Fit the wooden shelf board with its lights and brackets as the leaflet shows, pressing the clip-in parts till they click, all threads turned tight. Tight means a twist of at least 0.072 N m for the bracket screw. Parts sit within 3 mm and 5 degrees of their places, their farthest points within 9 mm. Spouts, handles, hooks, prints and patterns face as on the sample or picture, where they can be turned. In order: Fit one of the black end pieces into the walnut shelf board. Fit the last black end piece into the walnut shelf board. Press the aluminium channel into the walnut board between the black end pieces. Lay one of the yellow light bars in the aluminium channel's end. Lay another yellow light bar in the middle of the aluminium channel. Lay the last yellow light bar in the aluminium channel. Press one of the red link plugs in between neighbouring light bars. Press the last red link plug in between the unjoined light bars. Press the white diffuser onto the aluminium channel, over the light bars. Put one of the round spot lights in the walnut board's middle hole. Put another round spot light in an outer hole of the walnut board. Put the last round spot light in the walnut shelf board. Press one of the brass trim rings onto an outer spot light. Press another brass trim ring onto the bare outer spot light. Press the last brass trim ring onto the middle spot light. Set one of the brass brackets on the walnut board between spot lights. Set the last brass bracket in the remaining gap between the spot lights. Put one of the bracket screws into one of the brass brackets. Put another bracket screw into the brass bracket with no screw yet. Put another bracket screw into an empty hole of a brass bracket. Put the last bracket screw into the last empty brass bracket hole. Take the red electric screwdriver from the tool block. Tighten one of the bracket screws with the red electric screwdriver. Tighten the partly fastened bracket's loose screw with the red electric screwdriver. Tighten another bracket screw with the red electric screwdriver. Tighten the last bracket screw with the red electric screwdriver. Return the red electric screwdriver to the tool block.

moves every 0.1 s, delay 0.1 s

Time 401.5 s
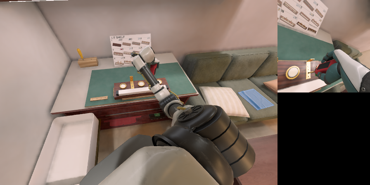C552 R523626402508600496542500591034t517523624i522571625m503572625r487570621l472587610e541613317 E462552

R499511498498501499500
R500511498498501499500
R499511497498501500500
R500511497498501500500
R500510497498501500500
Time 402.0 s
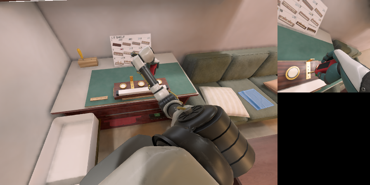C552 R523626403508600496543500590034t518523624i522571625m503572625r487570621l472587610e540613317 E462552

hold
R499510497498501500500
hold
R499510497498501500500
R500510498498501500500
